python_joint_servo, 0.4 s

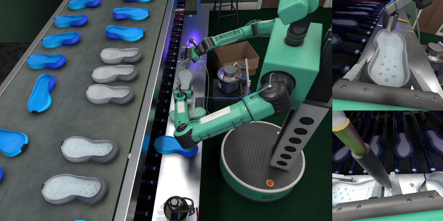R joints 35 47 -51 111 27 -50 36, 651 -200 807, 74 30 -60, 39 -92 2, 15. L joints 63 30 -101 88 -25 8 -94, 592 -48 722, 24 -88 -40, -97 -26 -1, 97. Torso joints 571. Base. Camera 151 981 1920, 32 -53 -78, -92 -38 -11
right.servo_j([0.615, 0.827, -0.894, 1.945, 0.473, -0.871, 0.624])
right.gripper.move(0.015)
left.servo_j([1.098, 0.527, -1.762, 1.540, -0.434, 0.145, -1.641])
left.gripper.move(0.097)
torso.move(0.571)
base.move(0.000, 0.000, 0.000)

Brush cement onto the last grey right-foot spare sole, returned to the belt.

right.servo_j([0.627, 0.667, -0.921, 1.925, 0.356, -0.981, 0.664])
right.gripper.move(0.000)
left.servo_j([1.098, 0.526, -1.761, 1.540, -0.435, 0.144, -1.642])
left.gripper.move(0.091)
